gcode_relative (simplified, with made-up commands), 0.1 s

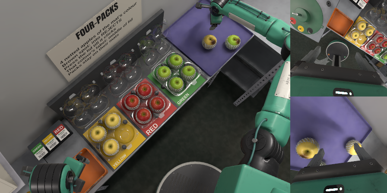R 387 -884 108, 7 -30 -95, 39 -87 30, 94. L 575 73 406, 0 0 -100, 0 -100 0, 110. Base. Camera 380 -12 1193, 13 -29 -95, -92 -40 0

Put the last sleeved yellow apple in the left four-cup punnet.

T1 G91 G1 X-5.5 Y-23.0 Z-0.6 A-0.5 B0.0 C-0.1 S94.1
